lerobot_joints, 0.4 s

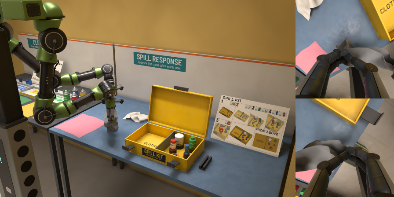R joints 30 -20 128 37 -86 119, 366 -309 1026, 6 -1 -100, -82 -56 -5, 0, tips 0 3 142, 12 13 146, -12 16 145. L joints -41 33 68 38 -96 93, 487 -215 1042, 7 -1 -100, -67 -74 -4, 0, tips 0 8 144, 12 0 144, -12 -3 146. Torso joints 796. Base. Camera -720 -1280 1736, 78 51 -38, 54 -84 -1
{"right_j1.pos": 30.4, "right_j2.pos": -19.8, "right_j3.pos": 128.4, "right_j4.pos": 36.8, "right_j5.pos": -85.9, "right_j6.pos": 119.3, "right_grip.pos": 0, "right_thumb_x.pos": 0.0, "right_thumb_y.pos": 3.2, "right_thumb_z.pos": 142.1, "right_index_x.pos": 11.5, "right_index_y.pos": 13.1, "right_index_z.pos": 145.8, "right_middle_x.pos": -11.5, "right_middle_y.pos": 15.5, "right_middle_z.pos": 145.3, "left_j1.pos": -41.0, "left_j2.pos": 32.9, "left_j3.pos": 67.5, "left_j4.pos": 38.1, "left_j5.pos": -96.3, "left_j6.pos": 93.4, "left_grip.pos": 0, "left_thumb_x.pos": 0.0, "left_thumb_y.pos": 8.2, "left_thumb_z.pos": 143.9, "left_index_x.pos": 11.5, "left_index_y.pos": 0.2, "left_index_z.pos": 144.4, "left_middle_x.pos": -11.5, "left_middle_y.pos": -2.6, "left_middle_z.pos": 146.4, "t1.pos": 796.4, "forward.pos": 0.0, "left.pos": 0.0, "turn_left.pos": 0.0}

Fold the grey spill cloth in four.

{"right_j1.pos": 30.6, "right_j2.pos": -14.2, "right_j3.pos": 128.7, "right_j4.pos": 42.5, "right_j5.pos": -92.4, "right_j6.pos": 113.1, "right_grip.pos": 0, "right_thumb_x.pos": 0.0, "right_thumb_y.pos": 16.3, "right_thumb_z.pos": 133.9, "right_index_x.pos": 11.5, "right_index_y.pos": -1.1, "right_index_z.pos": 139.8, "right_middle_x.pos": -11.5, "right_middle_y.pos": 3.9, "right_middle_z.pos": 141.1, "left_j1.pos": -39.7, "left_j2.pos": 26.0, "left_j3.pos": 83.6, "left_j4.pos": 33.6, "left_j5.pos": -92.5, "left_j6.pos": 105.5, "left_grip.pos": 0, "left_thumb_x.pos": 0.0, "left_thumb_y.pos": -9.5, "left_thumb_z.pos": 134.9, "left_index_x.pos": 11.5, "left_index_y.pos": 11.4, "left_index_z.pos": 138.2, "left_middle_x.pos": -11.5, "left_middle_y.pos": 13.4, "left_middle_z.pos": 138.2, "t1.pos": 796.4, "forward.pos": 0.0, "left.pos": 0.0, "turn_left.pos": 0.0}
